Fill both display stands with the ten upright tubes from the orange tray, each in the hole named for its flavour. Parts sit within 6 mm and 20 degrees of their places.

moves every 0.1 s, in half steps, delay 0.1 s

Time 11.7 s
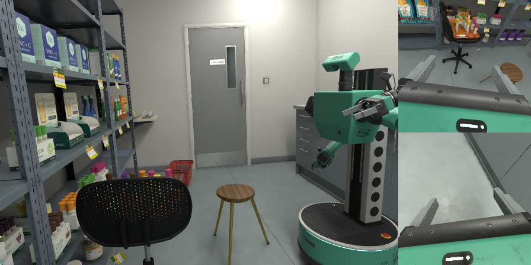C509 R728658731527556578595470489110e781581731 L640529496410538520522499598110e763564490

B496450507
B495445508
B494441509
B494436510
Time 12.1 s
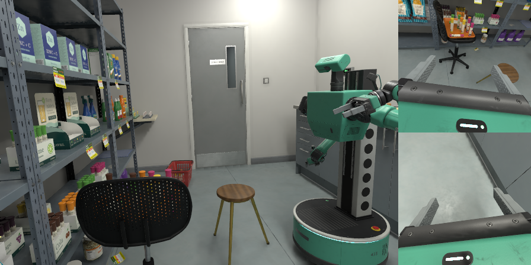C509 R723658752525556579595470491110e776581754 L641529515409538518520499598110e764564513

B493432510
B493429510
B493427510
B493425511
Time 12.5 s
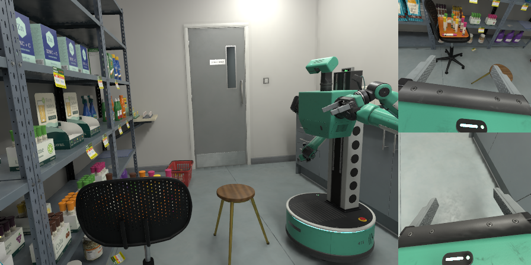C509 R715658784523556580595470494110e769581785 L641529544409538515516499599110e763564543

B493425511
B493425511
B494426510
B493427510
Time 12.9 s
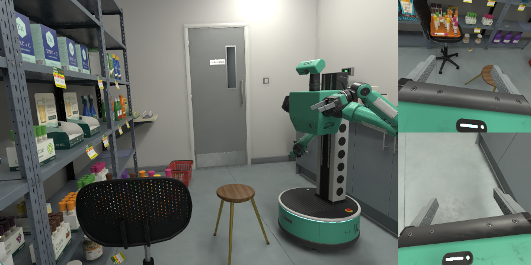C509 R707658811520556580595470496110e760581817 L640529569408538513513499599110e762564576

B493430510
B494432510
B495436510
B495441509
